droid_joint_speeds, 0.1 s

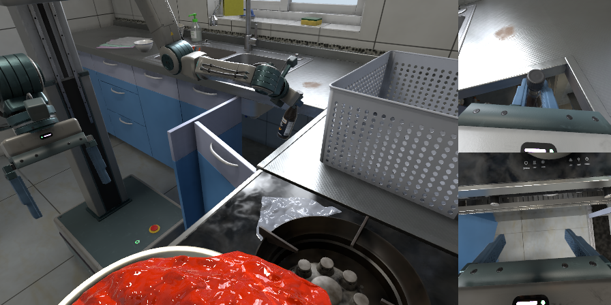R joints 5 3 112 0 -92 0, 550 -265 897, 43 -5 -90, 0 -100 5, 110. L joints 19 5 72 -49 -85 70, 603 459 829, 8 81 -58, 95 -25 -21, 22. Torso joints 843. Camera 1012 -362 1222, -55 62 -56, 76 64 -4

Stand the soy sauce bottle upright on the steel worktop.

[0.00, 0.00, 0.00, 0.00, 0.00, 0.00, 0.00, 0.13, 0.02, 0.27, 0.04, -0.40, -0.09, 1.00, 0.000]
